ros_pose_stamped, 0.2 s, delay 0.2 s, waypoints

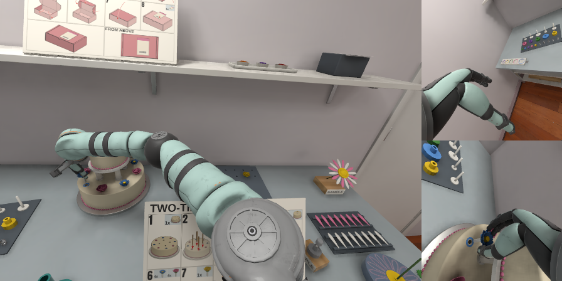R 694 -375 148, -3 -21 -98, 99 -15 0, 32, tips 13 17 105, 20 63 105, 6 61 106. L 408 365 506, 0 0 -100, -100 0 0, 81, tips 13 10 103, 18 -89 104, 3 -90 105. Base. Head -66 27. Camera 79 -83 613, 32 -81 -48, -91 -41 8
right_pose: {position: {x: 0.6937, y: -0.3755, z: 0.1479}, orientation: {x: 0.753, y: 0.649, z: -0.080, w: 0.069}}
right_gripper: {position: 0.0321}
right_thumb: {thumb_x: 0.0131, thumb_y: 0.0172, thumb_z: 0.1047}
right_index: {index_x: 0.0197, index_y: 0.0632, index_z: 0.1048}
right_middle: {middle_x: 0.0055, middle_y: 0.0607, middle_z: 0.1055}
left_pose: {position: {x: 0.4082, y: 0.3655, z: 0.5063}, orientation: {x: -0.707, y: 0.707, z: 0.000, w: 0.002}}
left_gripper: {position: 0.0806}
left_thumb: {thumb_x: 0.0127, thumb_y: 0.0103, thumb_z: 0.1033}
left_index: {index_x: 0.0178, index_y: -0.0891, index_z: 0.1043}
left_middle: {middle_x: 0.0034, middle_y: -0.0895, middle_z: 0.1052}
base: {forward: 0.0000, left: 0.0000, turn_left: 0.000}
head: {pan: -1.149, tilt: 0.468}

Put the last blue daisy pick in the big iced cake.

right_pose: {position: {x: 0.6929, y: -0.3757, z: 0.1299}, orientation: {x: 0.757, y: 0.645, z: -0.081, w: 0.067}}
right_gripper: {position: 0.0293}
right_thumb: {thumb_x: 0.0128, thumb_y: 0.0182, thumb_z: 0.1044}
right_index: {index_x: 0.0198, index_y: 0.0639, index_z: 0.1052}
right_middle: {middle_x: 0.0055, middle_y: 0.0604, middle_z: 0.1053}
left_pose: {position: {x: 0.4077, y: 0.3643, z: 0.5068}, orientation: {x: -0.707, y: 0.707, z: 0.000, w: 0.000}}
base: {forward: 0.0003, left: -0.0003, turn_left: 0.000}
head: {pan: -1.148, tilt: 0.468}
